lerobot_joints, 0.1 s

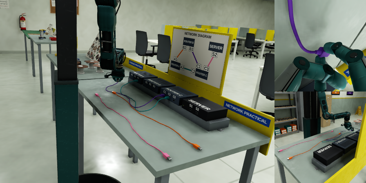R joints -64 7 93 0 -98 -12, 256 406 905, 17 65 -74, 18 72 67, 24, tips 0 29 106, 14 8 156, -13 8 156. Torso joints 812. Base. Camera -152 -1222 1369, 31 90 -30, 95 -31 7
{"j1.pos": -64.0, "j2.pos": 7.4, "j3.pos": 92.8, "j4.pos": 0.2, "j5.pos": -98.3, "j6.pos": -11.9, "grip.pos": 16, "thumb_x.pos": 0.0, "thumb_y.pos": 29.4, "thumb_z.pos": 106.5, "index_x.pos": 13.6, "index_y.pos": 7.8, "index_z.pos": 155.6, "middle_x.pos": -13.3, "middle_y.pos": 7.7, "middle_z.pos": 155.5, "t1.pos": 811.6, "forward.pos": 0.0, "left.pos": 0.0, "turn_left.pos": 0.0}

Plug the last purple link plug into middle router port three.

{"j1.pos": -61.2, "j2.pos": 1.4, "j3.pos": 101.2, "j4.pos": -0.1, "j5.pos": -100.7, "j6.pos": -4.7, "grip.pos": 6, "thumb_x.pos": 0.0, "thumb_y.pos": 29.7, "thumb_z.pos": 106.0, "index_x.pos": 3.8, "index_y.pos": 2.0, "index_z.pos": 151.2, "middle_x.pos": -4.2, "middle_y.pos": 2.2, "middle_z.pos": 151.7, "t1.pos": 811.6, "forward.pos": 0.0, "left.pos": 0.0, "turn_left.pos": 0.0}
